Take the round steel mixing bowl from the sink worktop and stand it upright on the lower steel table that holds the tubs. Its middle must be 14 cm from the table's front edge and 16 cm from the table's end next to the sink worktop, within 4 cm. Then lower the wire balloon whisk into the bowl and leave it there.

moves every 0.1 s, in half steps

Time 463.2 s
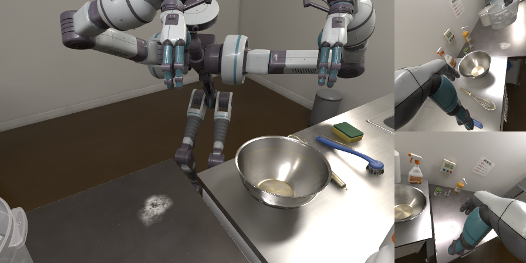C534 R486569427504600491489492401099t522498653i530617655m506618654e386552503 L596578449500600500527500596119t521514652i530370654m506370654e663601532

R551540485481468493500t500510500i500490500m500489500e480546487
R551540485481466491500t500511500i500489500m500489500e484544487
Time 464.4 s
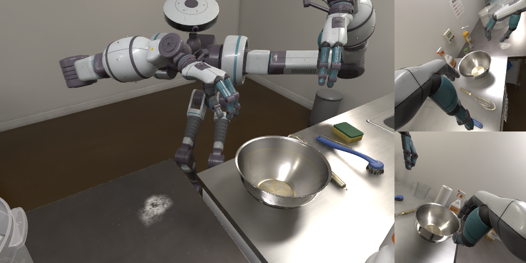C534 R518594417535587465550451429043t522526653i530589654m506591654e380587493 L596577449500600500527500596119t521514652i530370654m506370654e663602531

R531556484481466491500i500502500m500501500e493572495
R524560485481468491500e492566499
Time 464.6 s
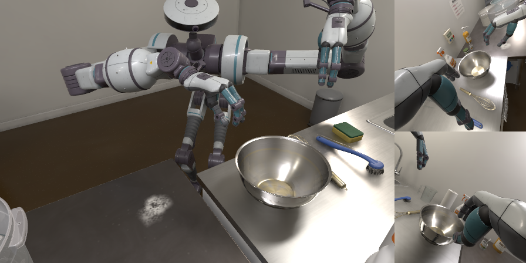C534 R521600415541584464557445438046t521525653i530591654m506591654e379595492 L596577449500600500527500596119t521514652i530370654m506370654e663601531

R518560485481468491500m500501500e490558502
R514554488485472494500
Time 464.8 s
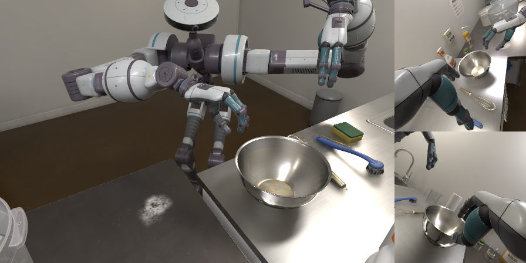C534 R524606414547580464562440449047t521525653i530592655m506592654e378600493 L596578449500600500527500596119t521514652i530370654m506370654e663601532

R507538491489480494500
R505518495
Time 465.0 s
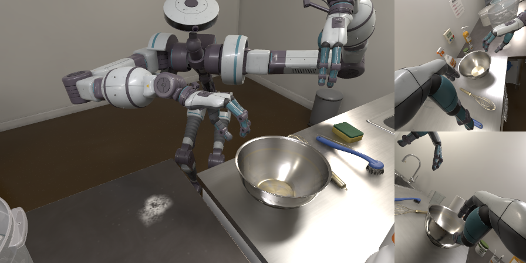C534 R524609413551578464564437455047t521525653i530592655m506592654e378603493 L596578449500600500527500596119t521514652i530370654m506370654e663601532

R500508498498496498500
hold
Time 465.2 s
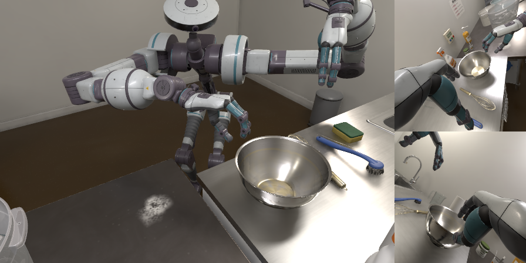C534 R524609413552578464564437456047t521525653i530592655m506592654e378604493 L596577449500600500527500596119t521514652i530370654m506370654e663601532

hold
R502506498
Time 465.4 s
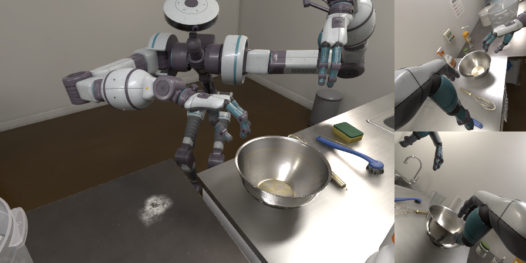C534 R524609413552578464564437456047t521525653i530592655m506592654e378604493 L596577449500600500527500596119t521514652i530370654m506370654e663601532

R507522495
R513540492t500502500i500498500m500499500
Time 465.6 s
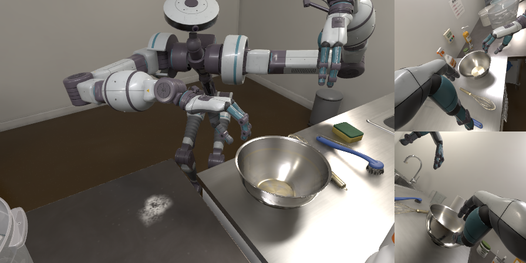C534 R525612413552578464564437456047t521525653i530592655m506592654e378605493 L596577449500600500527500596119t521514652i530370654m506370654e663601532

R516554488t500505500i500494500m500495500
R516558486m500492500e518538490
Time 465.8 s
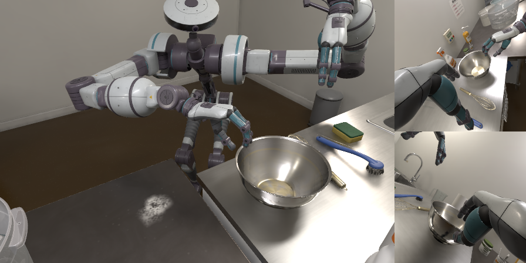C534 R527618411552578464564437455041t521528653i530588655m506589654e380609492 L596578449500600500527500596119t521514652i530370654m506370654e663601532

R516554488t500504500i500494500m500495500e515534492
R516546490t500504500i500494500m500495500e513532494
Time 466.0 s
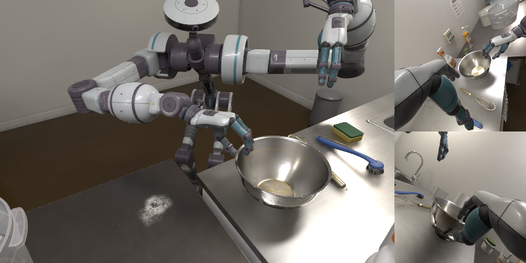C534 R529624410552578464564437456035t522530653i530585655m506585654e381613491 L596578449500600500527500596119t521514652i530370654m506370654e663601532

R511540492t500504500m500496500e513530494
R509534493t500504500e511524496
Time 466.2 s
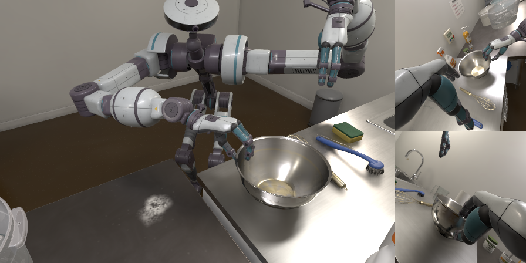C534 R530628409552578464564437456029t522532653i530581655m506582654e383616490 L596578449500600500527500596119t521514652i530370654m506370654e663601532

R505520497t500501500i500498500m500499500
R502506498t500506499i500496499m500498500
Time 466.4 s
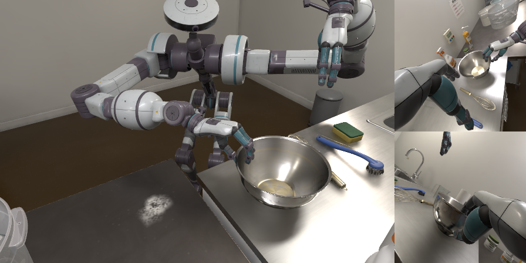C534 R530629409552578464564437456027t522533653i530581655m506582654e383618490 L596578449500600500527500596119t521514652i530370654m506370654e663601532

Rt499500500i500500499m500501500
Rt500501500i500501500m500499500
Ri500500501m500499500
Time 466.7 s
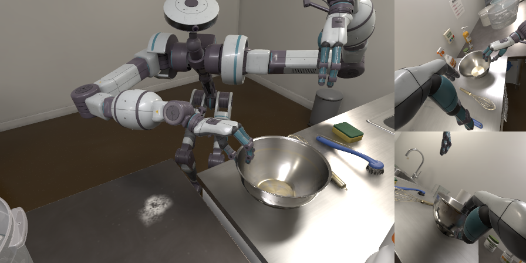C534 R531629409552578464564437456025t521535653i530580654m506582654e383618490 L596577449500600500527500596119t521514652i530370654m506370654e663601532

Rt500504500i500497501m500495500
Ri500495500
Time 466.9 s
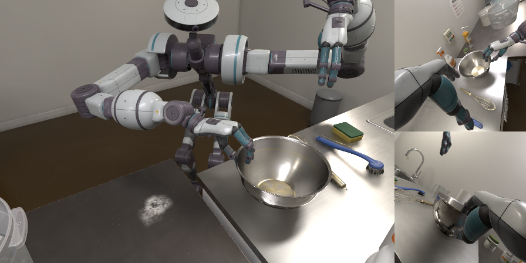C534 R530629409552578464564437456024t522535653i530579655m506580654e383618490 L596578449500600500527500596119t521514652i530370654m506370654e663601532

Rt500505500i500494500m500495500
Rt500504500i500494500m500495500
